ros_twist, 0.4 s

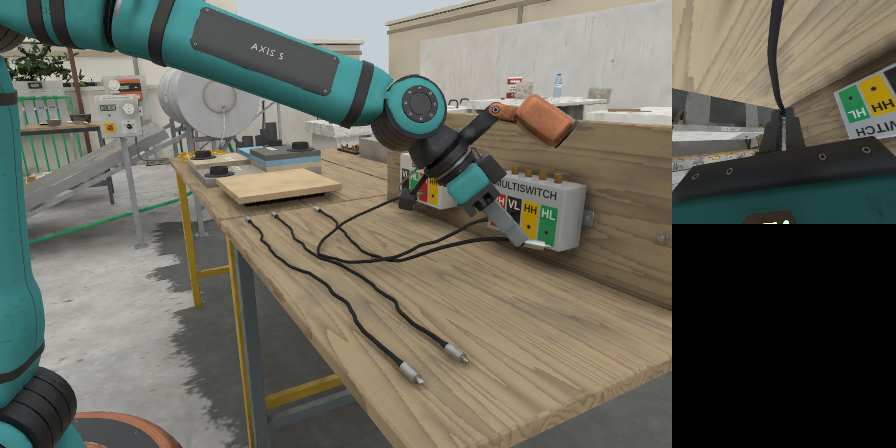R 813 -29 111, 65 -18 -74, 26 97 0, 7. Camera 525 -599 317, 6 95 -30, 100 -8 -3

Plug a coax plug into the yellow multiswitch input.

twist: {linear: {x: -0.006, y: 0.099, z: -0.005}, angular: {x: -0.01, y: -0.14, z: 0.69}}
gripper: {position: 0.000}
